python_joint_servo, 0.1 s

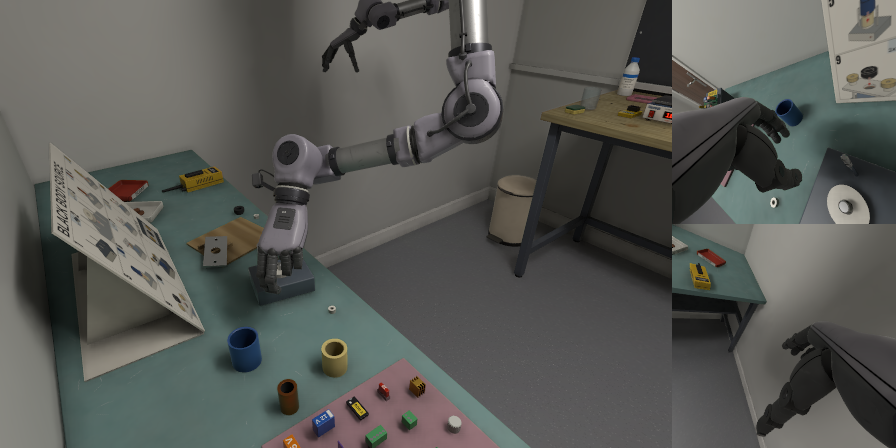R joints -30 67 126 29 -49 45, 402 -424 293, 0 0 -100, 100 0 0, 96, tips 15 -12 123, 26 105 124, 5 106 125, -16 106 122, -40 102 103. L joints -18 25 91 -14 -77 101, 285 530 92, 0 0 -100, 1 -100 0, 49, tips 15 -15 124, 23 -79 125, 5 -79 126, -11 -40 66, -27 -37 60. Torso joints 781. Base. Camera 14 1092 564, 23 -83 -51, -97 -26 -2
right.servo_j([-0.517, 1.164, 2.198, 0.502, -0.861, 0.789])
right.gripper.move(0.096)
right.move_thumb(0.015, -0.012, 0.123)
right.move_index(0.026, 0.105, 0.124)
right.move_middle(0.005, 0.106, 0.125)
right.move_ring(-0.016, 0.106, 0.122)
right.move_little(-0.040, 0.102, 0.103)
left.servo_j([-0.316, 0.429, 1.593, -0.239, -1.345, 1.768])
left.gripper.move(0.049)
left.move_thumb(0.015, -0.015, 0.124)
left.move_index(0.023, -0.079, 0.125)
left.move_middle(0.005, -0.079, 0.126)
left.move_ring(-0.011, -0.040, 0.066)
left.move_little(-0.027, -0.037, 0.060)
torso.move(0.781)
base.move(0.000, 0.000, 0.000)

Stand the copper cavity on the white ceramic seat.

right.servo_j([-0.517, 1.163, 2.199, 0.500, -0.862, 0.789])
left.servo_j([-0.383, 0.561, 1.560, -0.121, -1.262, 1.818])
left.gripper.move(0.050)
left.move_index(0.024, -0.079, 0.125)
left.move_ring(-0.012, -0.040, 0.065)
left.move_little(-0.027, -0.038, 0.060)
